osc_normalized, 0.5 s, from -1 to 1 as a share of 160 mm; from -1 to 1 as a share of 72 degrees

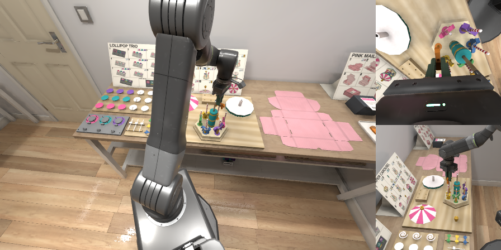R 378 -406 173, 0 0 -100, -53 85 0, 12. Camera -98 -31 685, 59 -24 -77, -38 -92 0

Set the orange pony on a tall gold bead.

[0.000, 0.001, -0.153, 0.000, 0.000, 0.000, 0.84]
